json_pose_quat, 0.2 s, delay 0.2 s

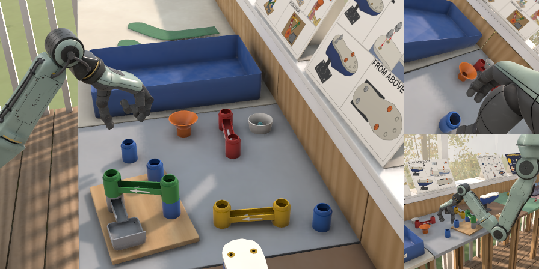R 585 30 127, 0 0 -100, 100 6 0, 59, tips 19 17 149, 31 95 150, 8 95 150, -13 48 79. Base. Camera 213 -1124 857, 38 74 -55, 88 -47 -3
{"arm": {"position": [0.585, 0.030, 0.127], "rotation": [0.001, 0.687, 0.727, 0.001], "gripper": 0.059, "thumb": [0.019, 0.017, 0.149], "index": [0.031, 0.095, 0.150], "middle": [0.008, 0.095, 0.150], "ring": [-0.013, 0.048, 0.079]}, "base": [0.000, 0.000, 0.000]}

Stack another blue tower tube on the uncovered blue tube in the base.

{"arm": {"position": [0.586, 0.030, 0.092], "ring": [-0.013, 0.049, 0.079]}}
